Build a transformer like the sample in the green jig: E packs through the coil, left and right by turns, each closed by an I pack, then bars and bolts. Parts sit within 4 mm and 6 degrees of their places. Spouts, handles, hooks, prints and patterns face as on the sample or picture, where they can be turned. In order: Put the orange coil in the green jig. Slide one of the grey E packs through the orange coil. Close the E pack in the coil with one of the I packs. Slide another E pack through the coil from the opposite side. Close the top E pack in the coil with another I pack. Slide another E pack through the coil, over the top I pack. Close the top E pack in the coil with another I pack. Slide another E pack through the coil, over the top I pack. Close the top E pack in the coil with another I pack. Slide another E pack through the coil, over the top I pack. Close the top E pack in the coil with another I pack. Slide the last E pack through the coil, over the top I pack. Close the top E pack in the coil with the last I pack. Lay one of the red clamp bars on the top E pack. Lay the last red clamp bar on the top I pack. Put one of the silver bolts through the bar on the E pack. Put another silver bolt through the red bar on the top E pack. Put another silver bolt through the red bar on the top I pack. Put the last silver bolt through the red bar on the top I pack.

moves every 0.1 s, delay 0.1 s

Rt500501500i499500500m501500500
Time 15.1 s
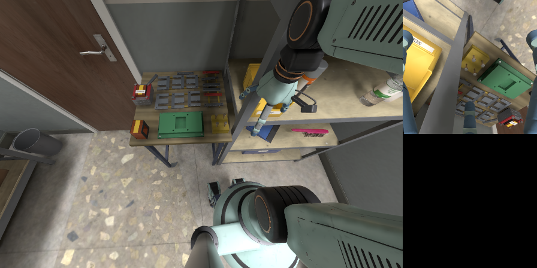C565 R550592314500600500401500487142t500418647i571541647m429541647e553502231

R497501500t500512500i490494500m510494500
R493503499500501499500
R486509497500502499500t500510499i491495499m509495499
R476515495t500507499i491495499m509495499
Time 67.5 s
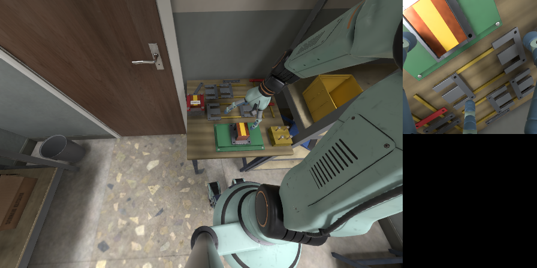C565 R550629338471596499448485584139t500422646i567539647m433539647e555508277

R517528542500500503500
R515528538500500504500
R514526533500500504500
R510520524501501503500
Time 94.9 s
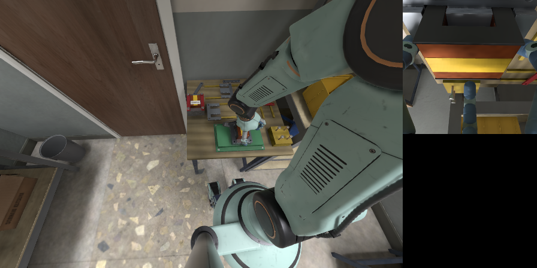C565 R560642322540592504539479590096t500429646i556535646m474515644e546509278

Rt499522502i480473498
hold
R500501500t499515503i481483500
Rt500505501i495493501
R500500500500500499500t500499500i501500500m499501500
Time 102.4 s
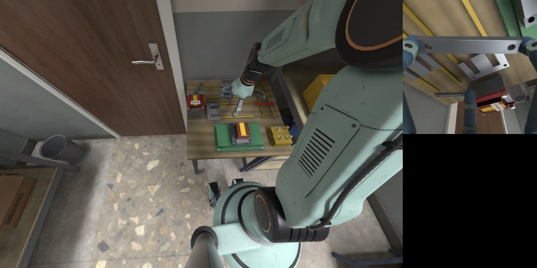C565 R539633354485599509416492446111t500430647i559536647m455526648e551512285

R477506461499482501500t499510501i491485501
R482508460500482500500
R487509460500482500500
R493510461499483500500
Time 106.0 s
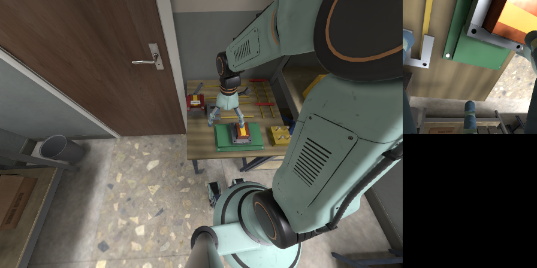C565 R530633334511598481490482402142t500420646i569540647m431540647e543512283

R493511523497485490500
R494511522497485490500
R494511521498485490500
R495511520499485491500
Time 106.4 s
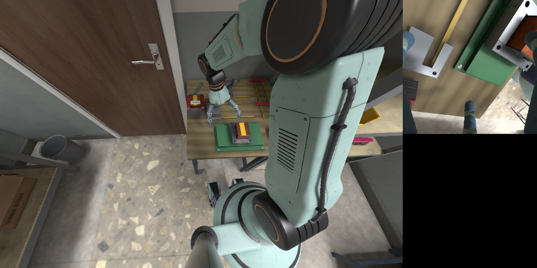C565 R528638344530593481509477403142t500420646i569540647m431540647e536520295

R495510518500485490500
R495509517500485490500
R495508517500485490500
R496507516501485490500
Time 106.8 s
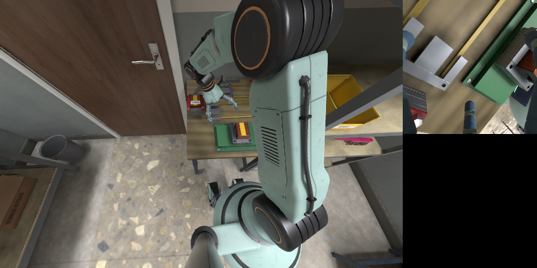C565 R526642352547588488527473408142t500420646i569540647m431540647e528528302

R497506513502486491500
R497505511502488492500
R498504508501491494500
R499502505501494496500
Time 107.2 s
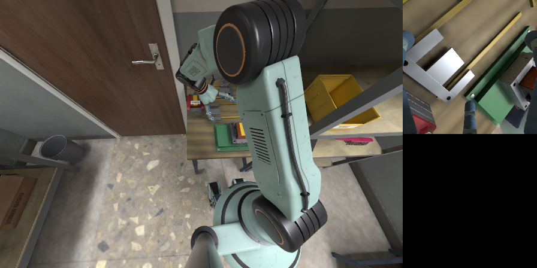C565 R525644358559581500541470414142t500420646i569540647m431540647e522533305

R500501502
hold
hold
R500503500
R500507500500500499500
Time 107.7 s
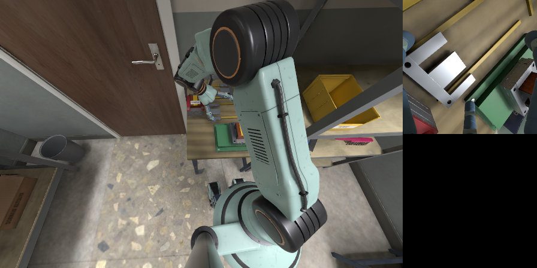C565 R525644359561579503543470415142t500420646i569540647m431540647e521534305

R500511500
R500514500500499500500
R500512500
R500509501
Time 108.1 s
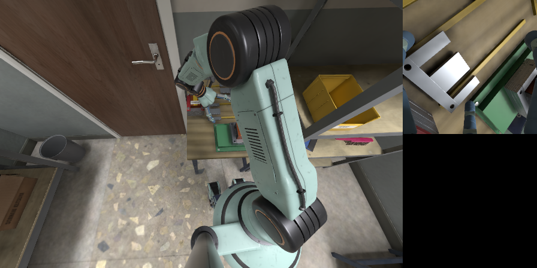C565 R525649359561579503544469415142t500420646i569540647m431540647e520536307

R500504504
R500501507
R500501508
R500501507t500501500i499500500m501499500
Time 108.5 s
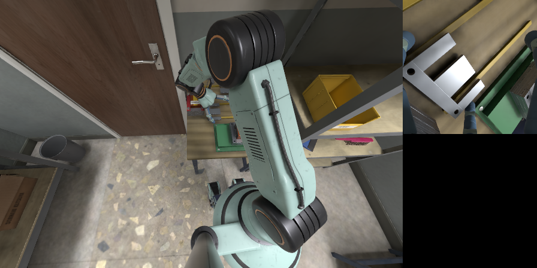C565 R525651361561579503544469416142t500420646i569540647m431540647e519538308

Rt500506502i492496503m508495503
R501501500t500511503i485492504m515490505
R501501497t500513503i483490504m518489505
R501501496t500512503i485491503m517489504
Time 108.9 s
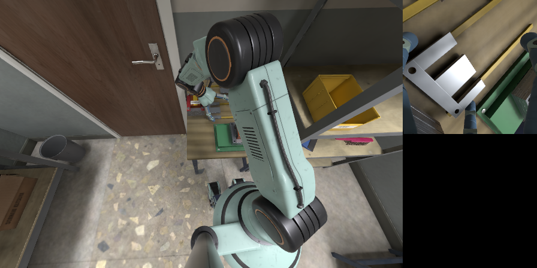C565 R525651362561579503544470415132t500425648i562536649m435538648e519539309

R501500497t500512502i487492502m515490502
R500500498500500499500t500513502m513490502
Rt500516501i492495499m514487501
Rt500516500i494497498m514484500
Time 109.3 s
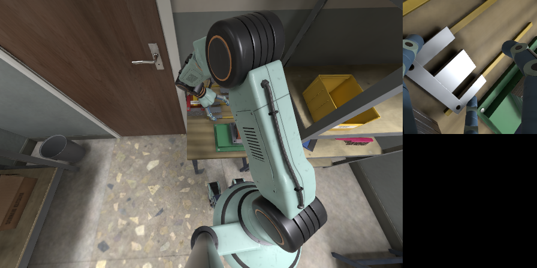C565 R525651361561579504544470415111t500430649i546526652m444537650e519538308

Ri496498498m515482500
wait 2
R500499500
Rm515481501
hold
Rm514480501
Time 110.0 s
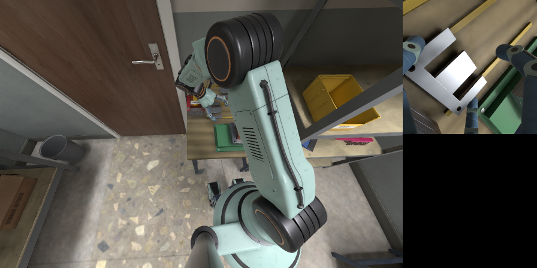C565 R525651361562579504544470415106t500431648i539523650m443538649e519539308

R500498500
R500494500
R500489499
R500484496
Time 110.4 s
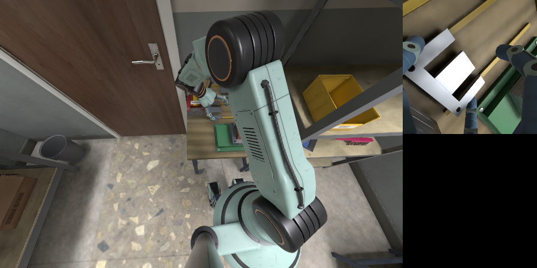C565 R525650361562579504544470415107t500431648i539523650m441537648e519538308

R501481492
R504479481
R507480468499500501500
R509482459
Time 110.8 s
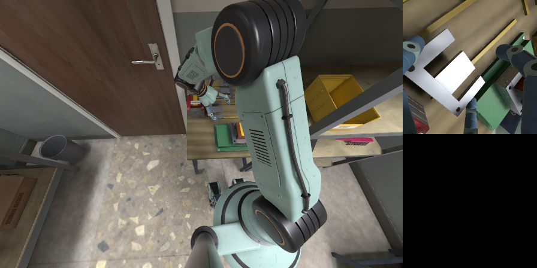C565 R526642355562579504544470415107t500431648i539523650m441537648e521532303

R510484455
R511487453
R511489454
R511494457
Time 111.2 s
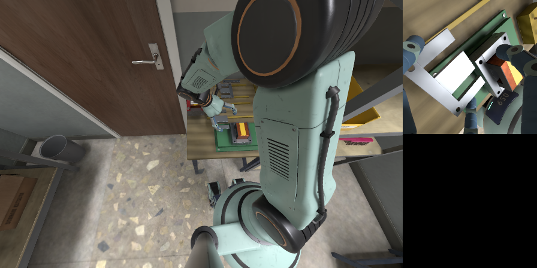C565 R531636336561579504544470416107t500431648i539523650m441537648e526520291

R511499462t501515501m516480501
R508502473
R505502484
R502501493500501500500
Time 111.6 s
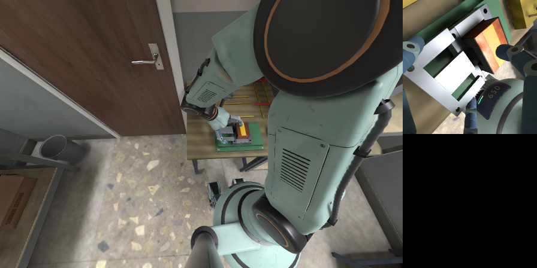C565 R535636321561579504544470416107t500431647i539523650m441536648e530514283

hold
hold
R502500500499501498500
R504500500499501497500
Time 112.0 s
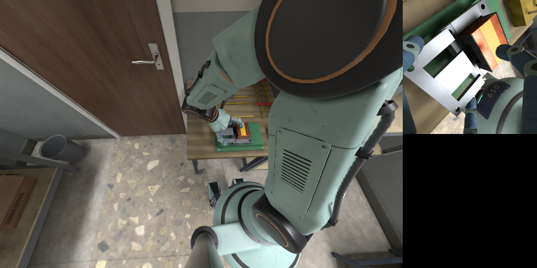C565 R535636320562579503543469415107t500431647i539523650m441536648e530514283

R505501501500501496500
R507500501500501496500
R511500500
R516500500
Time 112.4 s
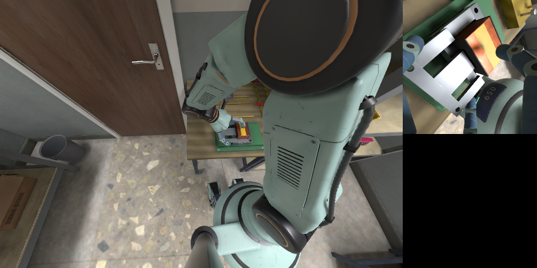C565 R538637321566575502540466415107t500431647i539523650m441536648e528516285

R523499501
R526499501
R523499501
R516500501
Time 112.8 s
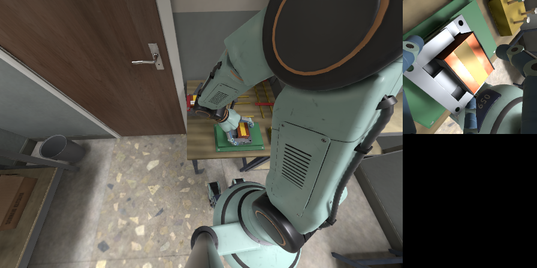C565 R548637321566575501540466415107t500430647i539523650m441536648e532515285

R509502500t501516502m515481501
R502503500
R500502500
hold
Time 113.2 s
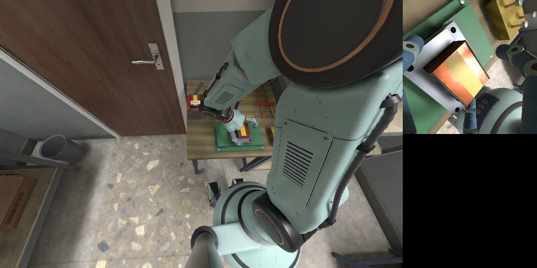C565 R551638321566575502540466415107t500430647i539523650m440535648e534514285

hold
R500501500500500500500t501514502i502501500m517486502
Rt501507503i510505501m509491503
Rt500498502i521512500m498497502
Rt500490500i526515497m490502499
Ri522513495m490504498
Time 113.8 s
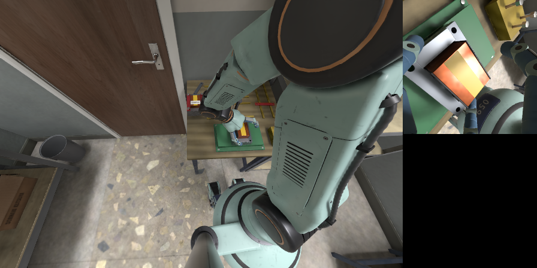C565 R551638321566575502540467415116t500429648i549528651m440537649e534514285

Rt500493499m492504498
Rt500495499
hold
Rt500498499
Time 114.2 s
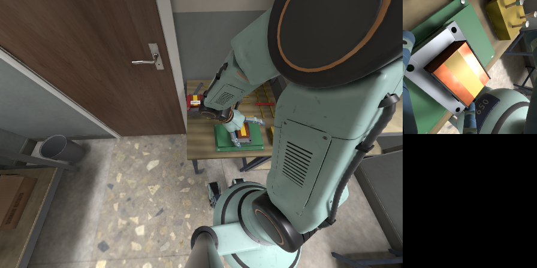C565 R551638321566575502540467415142t500419647i570540647m430540647e534515286

R500496500t500501499
R500490500t500501500
R498482502t500512500i489494500m510494500
R495474506500501502500t500513500
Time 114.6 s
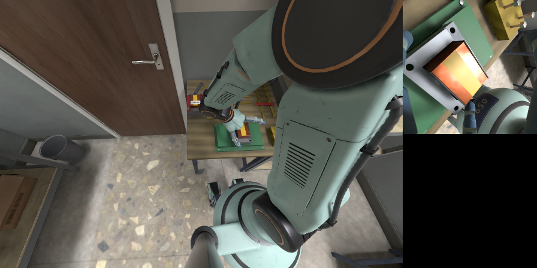C565 R551636321566575502540467415142t500418646i571541646m429541647e535514284

R488473514500503505500i490494500m509495499
R480478525500506508500t500507500i490494500m508495499
R473485534500508510500t500506500i490494500m509495500
R470493539501508512500t500505500i490494500m510494500
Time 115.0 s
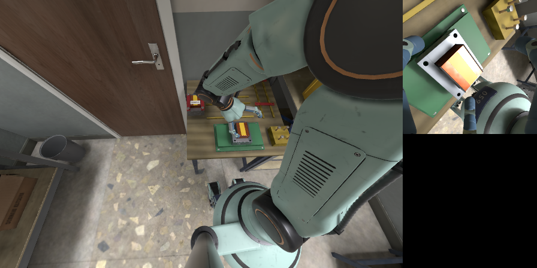C565 R546626328561580499539470413119t500432647i558533647m442534647e538510279

R469498541501508513500t500506500i490494500m510494500
R470501541502509513500t500507500i490494500m510495500
R472503542503509513500t500508500i490494500m510494500
R474504543503509513500t500508500i490494495m510494497
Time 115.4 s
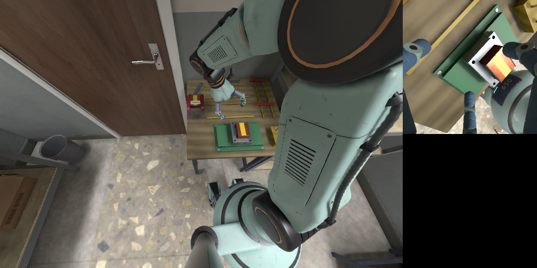C565 R532624345544589493532477408094t500440647i545526647m454527647e536515287

R475505545503509513500t500509500i490494491m510494493
R476506546504509513500t500509500i488494487m510494489
R477508545504508512500t500509498i490495490m511494489
R477511545504508512500t500512492i496498494m504498494
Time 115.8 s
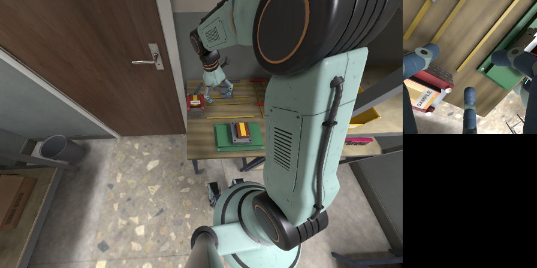C565 R521626364526596492522486403066t500451647i531518638m467519640e534523298

R477515544504507510500t500512489i498498498m504498496
R477519542504506508500t500512489i499499500
R476522539504505507500t500508496i498499500m501499500
R475525538504505507500t500502501i493496497m505497497
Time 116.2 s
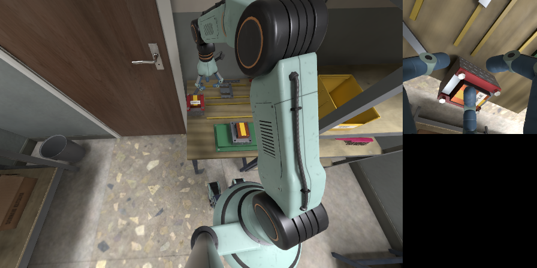C565 R511632383511599495513494401047t500466636i526515632m473515633e531535311

R475526536504504506500t500497501i499500500m501499500
R477526532503503504500t500500497i501501501
R481522525502502503500t500502497m499501501
R486516517502502502500t500503498i497498498m505498498
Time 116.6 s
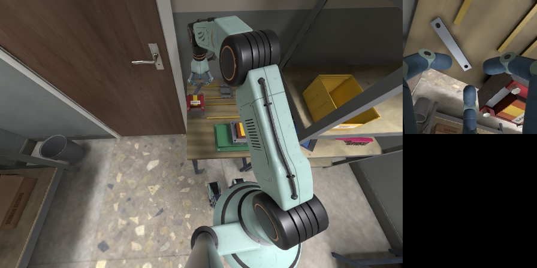C565 R500642398503600499508498400042t500468635i523514632m475514632e526553321

R493509509t500502499i501500500m500501500
R497504503t500503498i498498499m503498499
Rt500501499i503501501m497501501
hold
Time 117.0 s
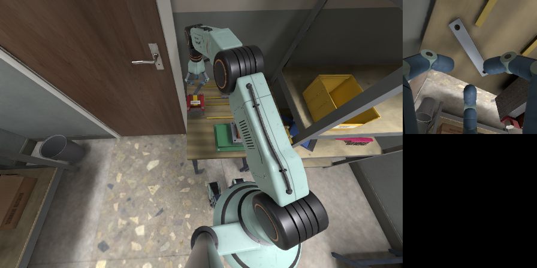C565 R496647403501600500506500400039t500471633i523513632m477514632e524561324

hold
R500506500
R501512500
R501521500
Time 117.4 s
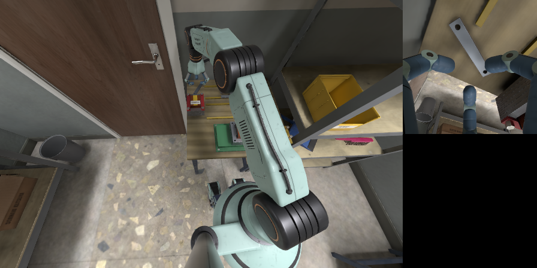C565 R496648403501600500506500400042t500471632i525514632m475514632e524561324

R500525500500500501500
R500523500
R500516500
R500511500
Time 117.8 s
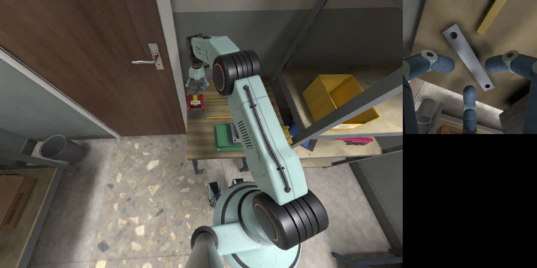C565 R496657403500600500506500400042t500471632i525514632m475514632e524566326

R500508500
R500505500
hold
Rt500506501i496498501m504498501
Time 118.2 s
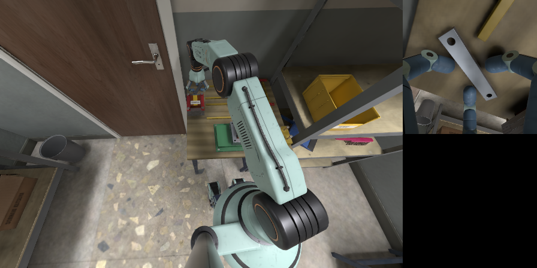C565 R496661403500600500506500400042t500471632i525514632m475514632e524567327

hold
Rt500505500
Rt500503500i496498500m504498500
Rt500502500i496498500m505498500
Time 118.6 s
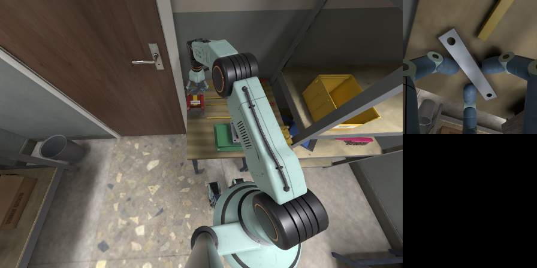C565 R496661403500600500506500400033t500477633i522512633m478512633e524567327

Rt500502500i496498500m504498500
Rt500503500i496498500m504497500
Rt500503500i501500500m504497500
Rt500500499i498499499m502499499
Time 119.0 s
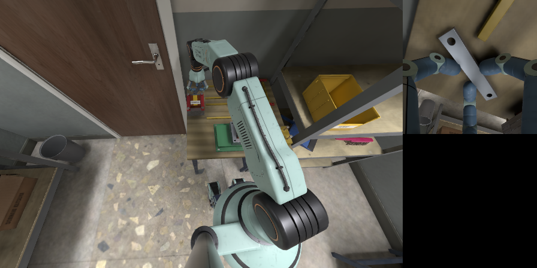C565 R496661403500600500506500400025t500479633i519511633m482510633e524567327

Rt500501498i495497497m504499497
hold
Rt500502499i494497498m504499498
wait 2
R500497500t500502499
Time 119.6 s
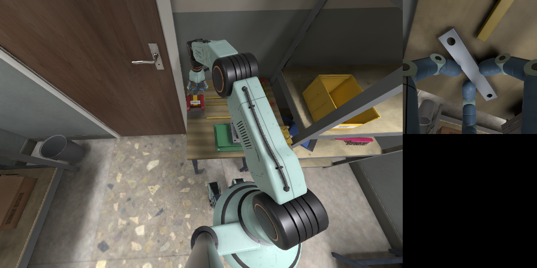C565 R496661403500600500506500400023t500480632i518510632m484508631e524567326

R500494500
R500491500
R500489500
R501489500500501500500
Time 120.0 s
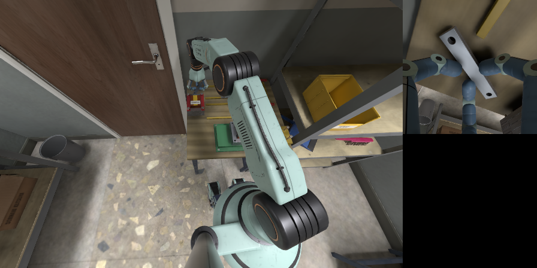C565 R496658403500600500506500400022t500481631i518510633m485507631e524566326

R502490499500503500500
R506492498500507500500
R509492496500512500500
R512491496500516500500
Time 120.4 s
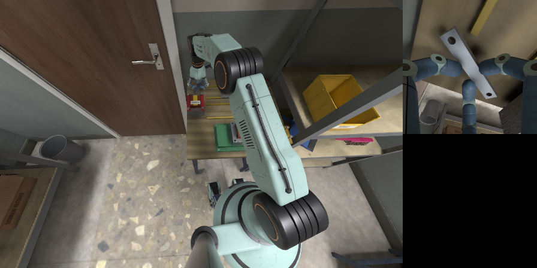C565 R498654402500600500498500400022t500481631i518510633m485507631e525563325

R514491495500518500500
R515491495500518500500
R514492495500518499500
R514493495499519499500
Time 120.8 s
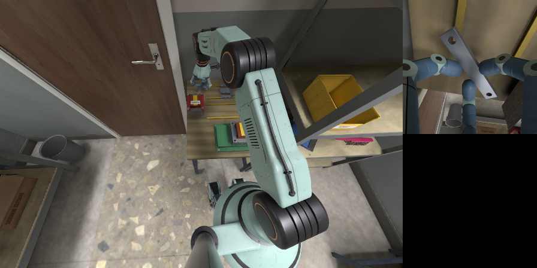C565 R504651400500600501472501404022t500481631i518510633m485507631e528556323

R514493494499519500500
R514493494500519500500
R514493495500519500500
R514494495500518500500
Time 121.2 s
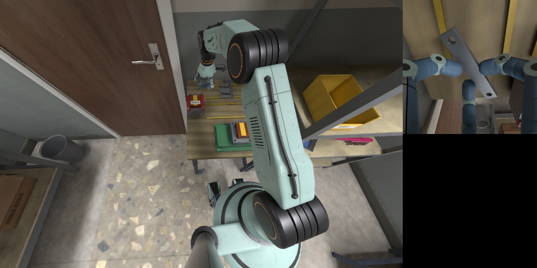C565 R510648398500600500446501416022t500481631i518510633m485507631e531550321

R514494495500518500500
R514494495499519500500
R513495495499519500500
R513496495500518499500
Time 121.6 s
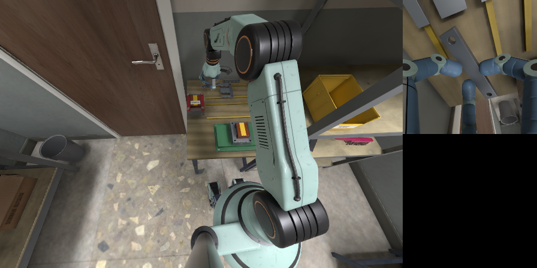C565 R516645396500600500424500435022t500481631i518510633m485507631e535546319

R513496495500518499500
R513496495500518500500
R513496495500519500500
R512496495500519500500
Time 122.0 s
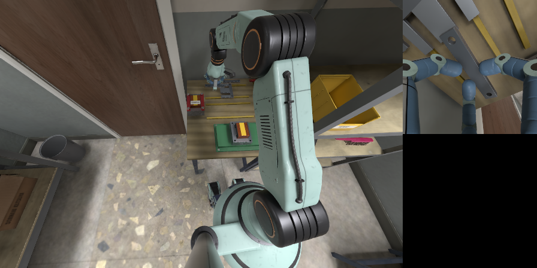C565 R522644393501600500409501458022t500481631i518510633m485507631e537542318

R512497495500519500500
R512499495500518500500
R512499495499518500500
R512500495499519500500
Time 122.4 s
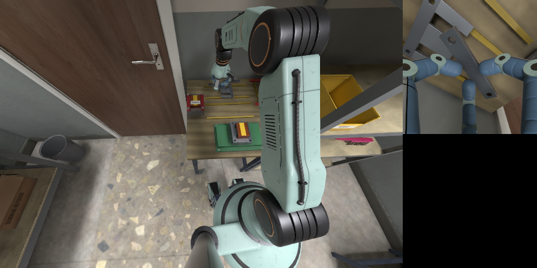C565 R527643391500600500401500485022t500481631i518510633m485507631e540539316

R512501495500519500500
R513502495500519500500
R513502496500518500500
R513503495500518500500
